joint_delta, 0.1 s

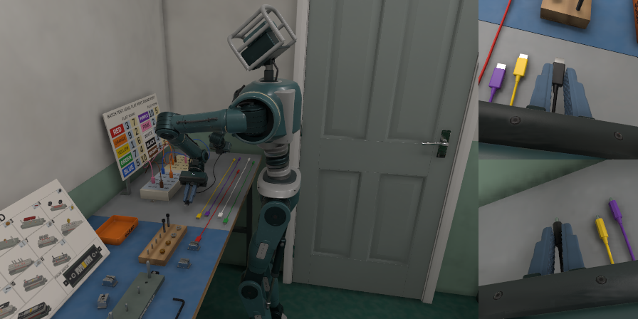R joints 75 56 -121 116 41 -108 -11, 329 -415 67, 5 -81 -59, -99 2 -11, 10. L joints 86 4 -132 100 86 -101 11, 323 175 60, 0 79 -61, 100 0 0, 15. Torso joints 497. Base. Camera -149 1355 711, 20 -91 -36, -98 -21 0

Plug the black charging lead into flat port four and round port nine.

R567547545584527488571490 L571542573552528509468485 T499 B500500500
